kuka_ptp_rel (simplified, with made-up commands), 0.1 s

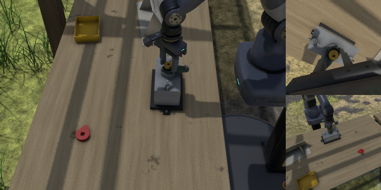R joints -14 29 101 0 49 148, 438 91 135, 1 -1 -100, 72 -70 1, 44. Torso joints 564. Base. Camera 471 964 958, 5 -66 -75, -100 -6 -1

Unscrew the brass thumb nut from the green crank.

PTP_REL {A1 0.19, A2 -0.03, A3 -0.13, A4 0.15, A5 0.28, A6 6.63}
GRIP(3.8)
